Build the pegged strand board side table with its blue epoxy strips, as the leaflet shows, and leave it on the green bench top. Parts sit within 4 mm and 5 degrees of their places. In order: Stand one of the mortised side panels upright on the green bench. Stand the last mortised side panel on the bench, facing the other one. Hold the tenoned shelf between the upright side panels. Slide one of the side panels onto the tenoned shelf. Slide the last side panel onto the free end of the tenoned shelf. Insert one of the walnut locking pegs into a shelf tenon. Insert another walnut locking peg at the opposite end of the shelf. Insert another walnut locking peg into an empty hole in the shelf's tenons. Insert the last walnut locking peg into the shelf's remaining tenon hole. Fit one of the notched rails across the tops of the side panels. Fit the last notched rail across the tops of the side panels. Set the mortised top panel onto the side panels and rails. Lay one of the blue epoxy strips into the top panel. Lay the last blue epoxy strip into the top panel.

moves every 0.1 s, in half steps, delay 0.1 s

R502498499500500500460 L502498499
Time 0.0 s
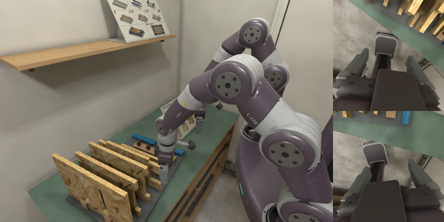C531 R541630431500600500521500598094e575516410 L500639366499600500521500598094e538529337

R507514520503508503460 L519486490501510502500
R514536555506518508460 L547466476504526507500
R521552577508524510460 L567450469506536510500
R525556584512526511463 L574446466504538511500
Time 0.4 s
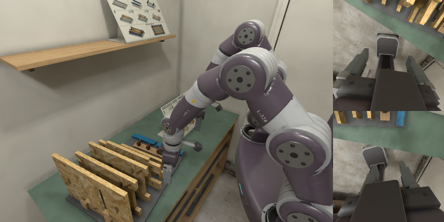C531 R543637441496600503531498595023e573519417 L508633362495600504536499593094e547522331

R525556586512528511500 L571448468504538511500
R523556586512528511500 L570448467504540509500
R521558585512528511500 L552462473502530507500
R521556585512528511500e510558554 L524482485e526488479
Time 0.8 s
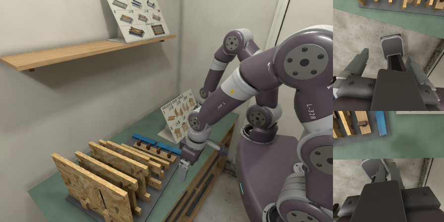C531 R548649459489599512550495586015e570529432 L522622356488599508559500581094e562513320

R524556588514526512500e527570533 Le503494497
R525556586514526512500e534576521 Le497496503
R525556584512528511500
R525554584512528511500
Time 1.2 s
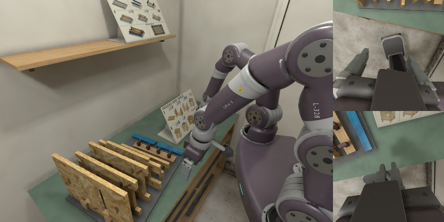C531 R552662478485596522566494575015e576545438 L522622356489599508560500580094e562513320

R525554584512528511500 L500498498500502500500
R523554584512528511500
R523556584512528511500
R523556586512528511500 L501500496
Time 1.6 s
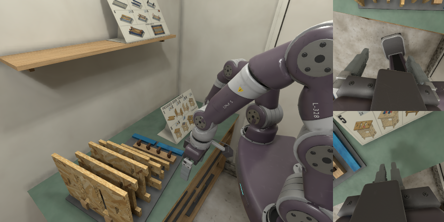C531 R557674496482593532580495559015e580562443 L522622356489599508560500580094e562513320

R523554586512528511500
R523552584512528511500
R523552584514528512500
R525554586514528512500
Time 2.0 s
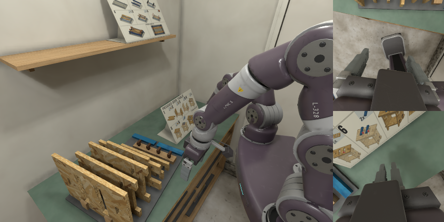C531 R561686515482589542591498542015e583580450 L522622356489599508560500580094e562512320

R518540562508520508500
R508516527505508503500
hold
hold
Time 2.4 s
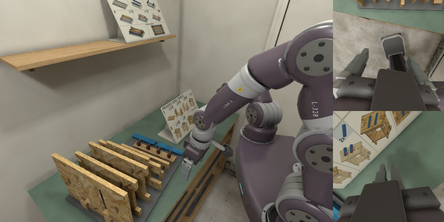C531 R564692524483587547594500534015e584589453 L522622356489599508560500580094e562512320

hold
hold
hold
R502496500 L502498499
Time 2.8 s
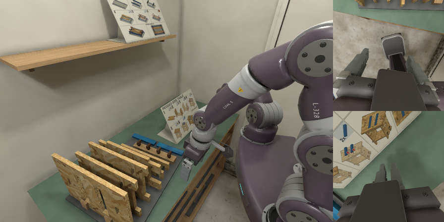C531 R564692524483587547594500533015e584589452 L522622356489599508560500580094e562513320

hold
hold
R501498496
L500498498
hold
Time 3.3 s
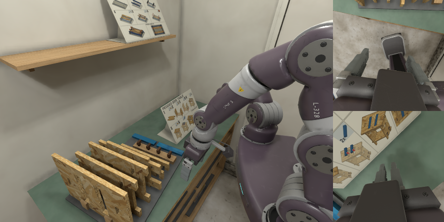C531 R564692524483587547594500533015e584589452 L523622356489599508560500580094e563512320

hold
Re501504496
Re503512486 Le502500499
Re504518482 Le500498500
Re505520481 Le497498503
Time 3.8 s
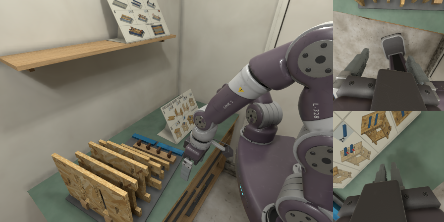C531 R564692524483587547594500534015e584590451 L523622356489599508560500580094e563513319

R491514504
R475538517500502500500
R465554525e473550537 Le500500500
R461558526
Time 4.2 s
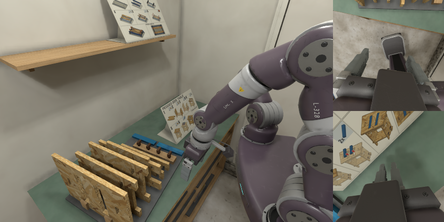C531 R561697526484587547594500533015e582598454 L523622356489599508560500580094e563512320

R461554526
R464546522
R469530519
R474512514
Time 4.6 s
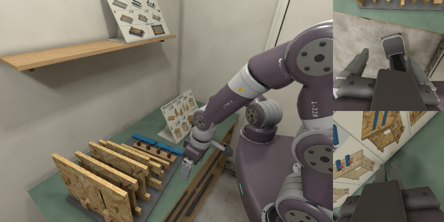C531 R553709532484587547595500533015e577609459 L522622356489599508560500580094e563512319

R478500513
R478498513
R478498515
R478500515
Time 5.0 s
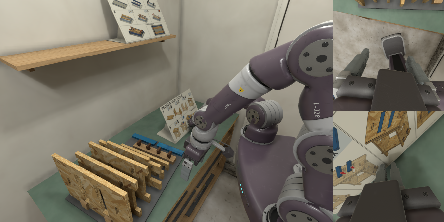C531 R548709535484587547595500533015e574613460 L523622356489599508560500580094e562512320

R478502515e488516507 Le498500500
R478500513
R480500514
R480500514
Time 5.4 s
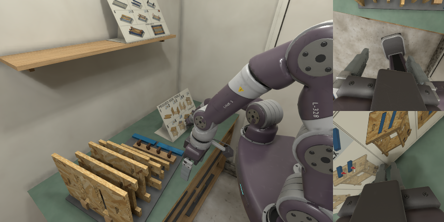C531 R543709539484587547595500533015e572616461 L523622356489599508560500580094e562512320

R488490505e497510495 Le500500500
R506472493
R520452484
R533440473
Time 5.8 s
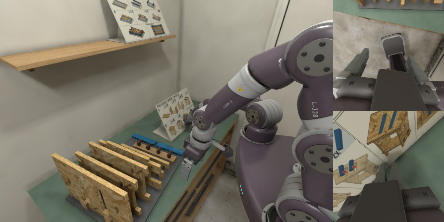C531 R542706539484587547594500533015e573611460 L522622356489599508560500580094e562512320

R541434467
R543436467
R530454476
R515478489
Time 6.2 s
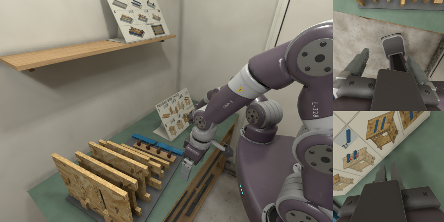C531 R550693533483586548594500533015e576594458 L523622356489599508560500580094e562512320

hold
hold
hold
hold
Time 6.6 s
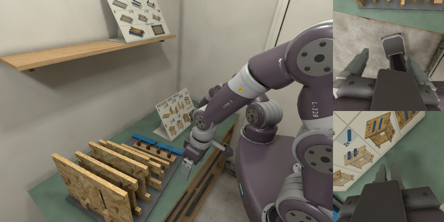C531 R551692533483587547594500533015e577594458 L522622356489599508560500580094e562512320

hold
R501494494
hold
hold
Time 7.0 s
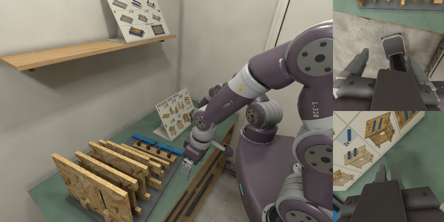C531 R551692532484587547594500533015e577593458 L523622356489599508560500580094e562512320

R499492494500498500540
R496470464497494497500
R492448432493488494500
R488436415493484494500
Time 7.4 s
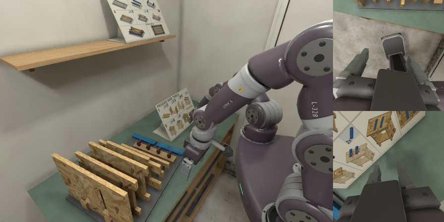C531 R550688528483588545593499536055e576585455 L522622356489599508560500580094e562512320

R486434412491484494500
R486434412489484493500
R486436414489484493500
R488436413489484493500e504436441
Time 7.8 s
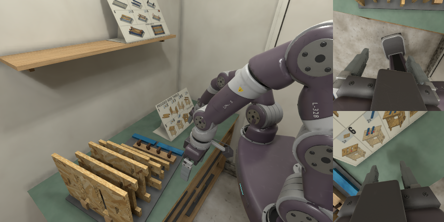C531 R548676512483590539589498545055e576571447 L523622356489599508560500580094e562512320

R488436411489484493500e506436440 Le500500502
R486436412489484493500
R486436412489484493500
R488436413489484493500
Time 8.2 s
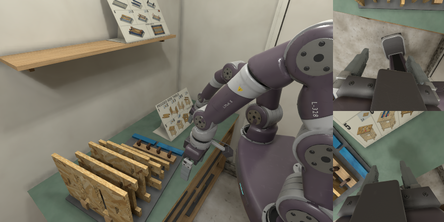C531 R545661492483594531583497556055e577554432 L523622356489599508560500580094e562512320

R488438413489484493500e502430455 Le500502500
R486434412489484493500e499422463 Le500502498
R488436413489484493500e501424463 Le500502498
R488436413489484493500e503428462 Le500502498
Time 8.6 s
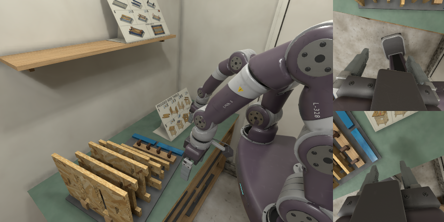C531 R542647474484596523575497566055e578538422 L523622356489599508560500580094e563513320

R488434413489484493500e505432460 Le500502498
R488434413489484493500e508436459 Le500502498
R488436413489484493500e510440459 Le500502500
R486436412489484493500e514444460 Le500502500
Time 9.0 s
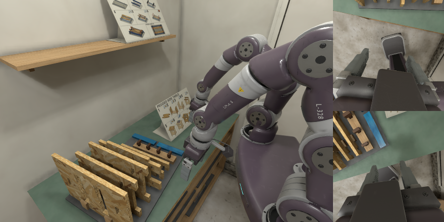C531 R540634456487598515567498574055e580525413 L523622356489599508560500580094e563513319

R489440417489484493500e515452462 Le500502500
R494462447
R499486479496496499500
hold
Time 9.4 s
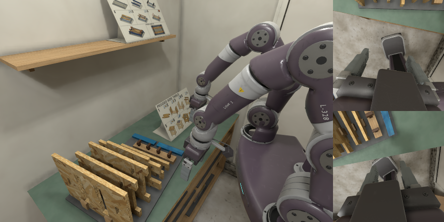C531 R538624442489599510561499579055e583518408 L523622356489599508560500580094e563513319

hold
hold
R500498498
R499498498
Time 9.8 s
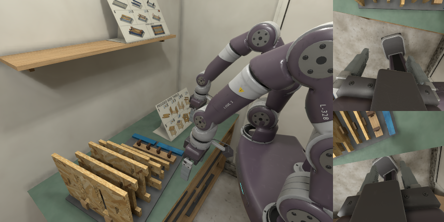C531 R538624442489599509560500580055e583518408 L523622356489599508560500580094e563513319

hold
R500500500
hold
hold
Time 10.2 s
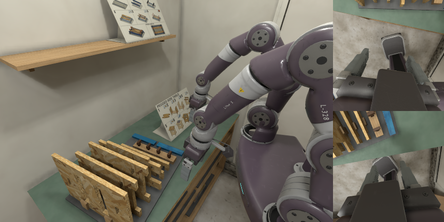C531 R537625442489599509560500580055e582519408 L523622356489599508560500580094e563513319

hold
B503503497
B512510487
B525519473
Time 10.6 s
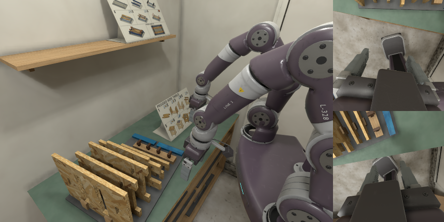C531 R538625443489599509561500579055e581519407 L522622356489599508561501579094e560513319

B536527462
B542531457
B543532456
B538529461
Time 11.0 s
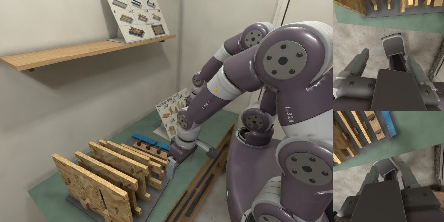C531 R530624441490599510569499572055e569519401 L505622356490599510569500572094e538513316

L509496504500500500500 B528522470
B515511484
hold
B500500500
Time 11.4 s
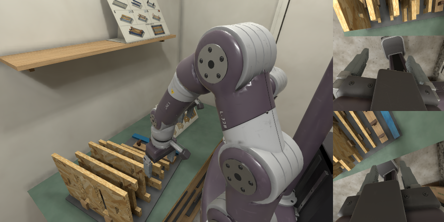C531 R524625440491599511575499567055e564518398 L493622358491599510574499567094e528513315

B500500499
B502502498
B503503497
B504503496
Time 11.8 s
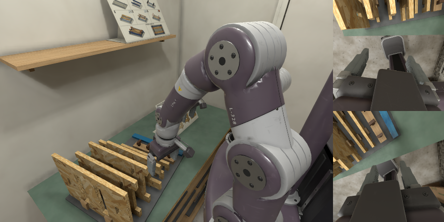C531 R527625441491599511575500566055e563519399 L495622359491599510575500566094e527513315

B505503495
B505504495
B505505494
B506505493
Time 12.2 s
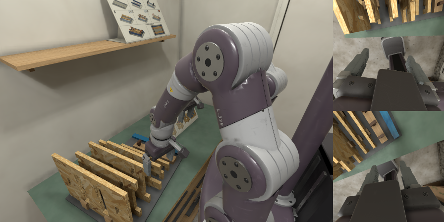C531 R525625441491599511576500565055e562519398 L492622360491599510576500565094e524513315

B507505493
B507506493
B507506492
B508506491
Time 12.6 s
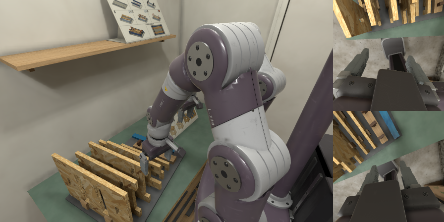C531 R524625441491599511577500564055e559519397 L489622360491599511577500564094e520513315

B508506491
B508507491
B508507491
B509507491
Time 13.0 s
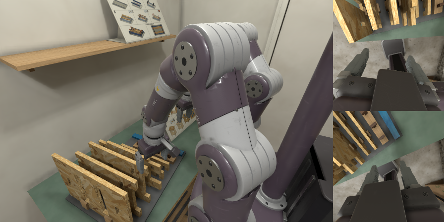C531 R523625441492599511579500562055e557519397 L486622361491599511579500562094e516513315

B509507491
B509507491
R500498498 B508507491
B508506491
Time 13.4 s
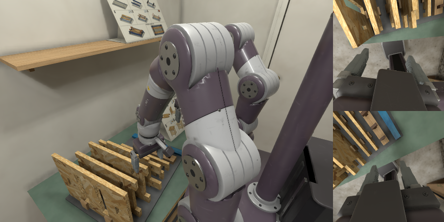C531 R520625441492599511580500559055e554519395 L482622362492599511580500559094e510513316

B508506491
B508506492
B507506493
B507506493
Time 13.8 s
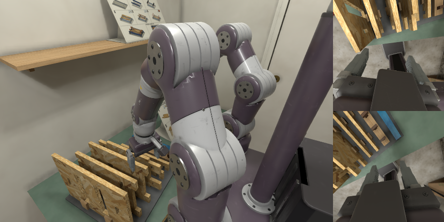C531 R519624441492599512582500557055e551519395 L479622363492599511582500557094e505513316

B506505493
B506504493
B506504494
B505504495
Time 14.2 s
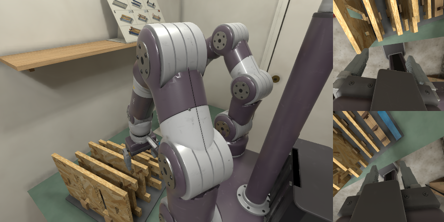C531 R518624441493599512583500556055e549519394 L476622364492599511583500556094e501513317

B504504496
B503503496
B503502497
hold
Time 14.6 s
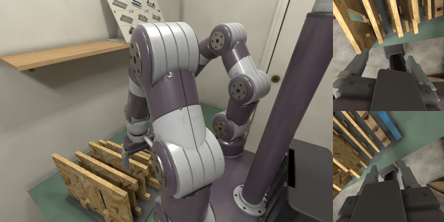C531 R517624441493599512584500555055e548519394 L474622365493599512584500555094e499513317

B501501499
hold
hold
hold
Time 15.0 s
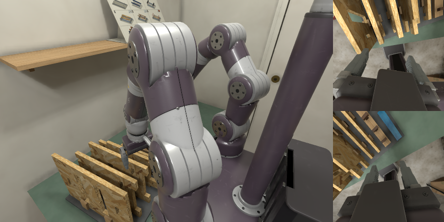C531 R517625442493599512584500554055e548519394 L474622365493599512584500554094e499513317

hold
hold
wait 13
B500505497
B500517489
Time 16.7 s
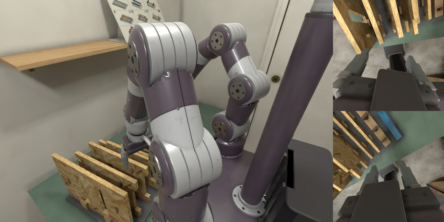C531 R517624441493599512584500554055e548519394 L474622365493599512584500554094e499513317

B499532479
B499542473
B499541474
B500530482
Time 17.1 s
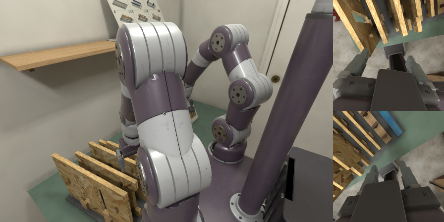C531 R517624431493599512587500549055e544518380 L469622358493599512587500549094e490513306

hold
hold
hold
hold
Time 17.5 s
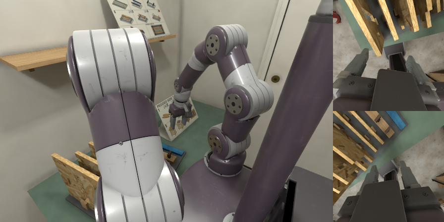C531 R516625427494599513588499547055e543519378 L466622355494599512588500547094e488513305

hold
hold
hold
hold
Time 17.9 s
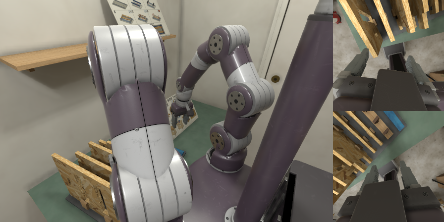C531 R516624427494599513588499547055e543519377 L466622355494599512588500547094e488513305

hold
hold
R467502476500488500500e488492499 L467500476500480500461e500502500
R429502446500478500500e474486498 L430500448500462500500e492500492
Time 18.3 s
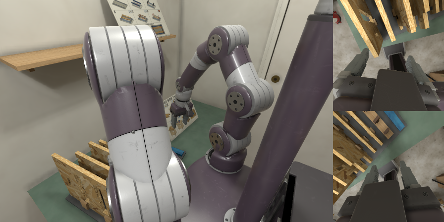C531 R516625427494599512588500548055e542518377 L466622355493599512587500548091e487513304

R413502432500474500500e469492493 L413500436500454500500
R412504432500472500500e468500488 L411500435500454500500
R414504436500472502500e468506488 L414500440500452502500
R416504439499472504500e464508489 L420498446500456502500
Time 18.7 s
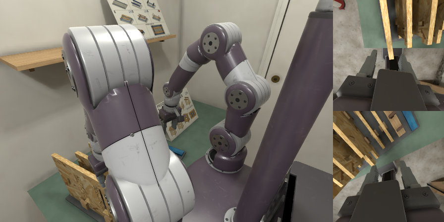C531 R498626414493599512577498564055e535518375 L448622342491599510567499574055e482513301

R416506437497472503500e459508490 L451498464498472501500
R416504437498474501500
R416504437498474501500
R417504435500472502500 L500498498500500502500
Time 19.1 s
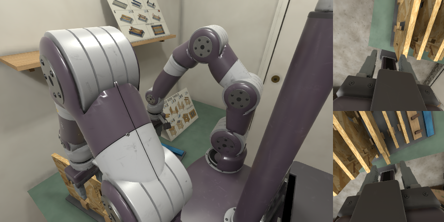C531 R480627401490599509563499577055e526520373 L440622336489599507554500584055e480513300

R417506435500472502500
R420504440497474503500
R450502461497484503500
R483500484
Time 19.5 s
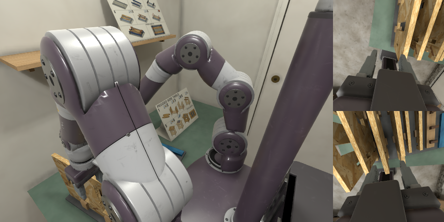C531 R463628389488599507548500588055e517523371 L439622336489599507554500584055e480513300

R501498496500498502500
hold
hold
hold
